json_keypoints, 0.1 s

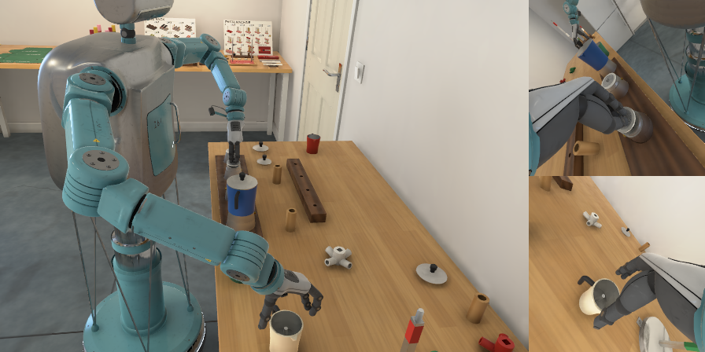R 538 -475 903, 1 0 -100, 85 52 0, 93, tips 15 -7 124, 21 100 126, 4 101 125. L 302 226 894, 0 0 -100, -29 96 0, 2, tips 15 -34 124, 22 -51 126, 4 -52 126. Base. Camera 521 -1055 1532, -7 88 -48, 99 11 5
{"right": {"points": [537.4, -474.5, 1022.8, 489.9, -504.8, 902.7, 586.3, -445.4, 902.9], "thumb": [15.2, -7.4, 124.5], "index": [21.1, 100.4, 126.0], "middle": [4.1, 101.3, 125.3]}, "left": {"points": [302.7, 226.3, 1013.8, 299.0, 236.8, 893.8, 305.4, 215.6, 893.8], "thumb": [15.5, -34.3, 124.2], "index": [21.9, -50.6, 125.5], "middle": [4.3, -52.5, 125.6]}, "base": [0.0, 0.0, 0.000]}

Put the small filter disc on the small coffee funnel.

{"right": {"points": [537.5, -474.5, 1022.8, 489.9, -504.9, 902.7, 586.4, -445.4, 902.9], "thumb": [15.2, -7.4, 124.7], "index": [21.1, 101.1, 125.9], "middle": [4.2, 101.5, 125.3]}, "left": {"points": [303.3, 226.8, 1012.9, 299.7, 236.4, 892.9, 305.5, 217.2, 892.8], "thumb": [16.3, -45.1, 121.2], "index": [20.9, -44.5, 123.2], "middle": [4.3, -48.0, 123.2]}}
